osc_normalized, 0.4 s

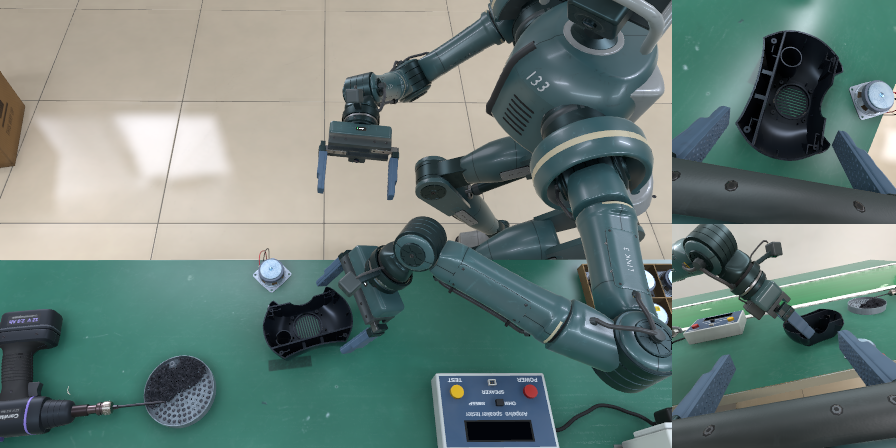R 438 221 117, 8 99 -12, 100 -8 6, 110. L 472 424 54, 54 17 -82, 32 -95 2, 110. Camera 487 722 837, -2 -51 -86, -100 1 1

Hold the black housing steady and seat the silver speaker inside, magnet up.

[0.000, 0.000, 0.000, 0.000, 0.000, 0.000, -1.00, 0.050, -0.046, 0.256, 0.000, 0.000, 0.000, -0.99]
